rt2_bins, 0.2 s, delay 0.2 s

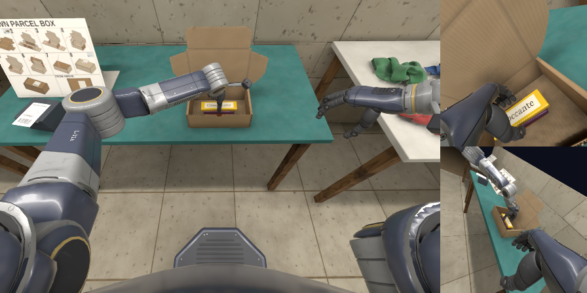R 402 -304 1001, 6 18 -98, 69 70 17, 68, tips 15 5 124, 21 88 126, 4 88 125, -12 89 122, -27 91 109. L 644 3 835, 0 0 -100, -100 0 0, 56, tips 15 -11 125, 21 -82 126, 4 -82 125, -13 -83 122, -28 -84 109. Base. Head 0 58. Camera 103 -2 1368, 53 0 -85, 0 -100 0

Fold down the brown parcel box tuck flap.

0 128 128 128 128 128 128 73 128 128 128 128 128 128 128 128 128 128 128 128 128 128 128 128 128 144 128 128 128 107 128 128 128 128 128 128 128 128 128 128 128 128 128 128 128 128 128 128 128 128
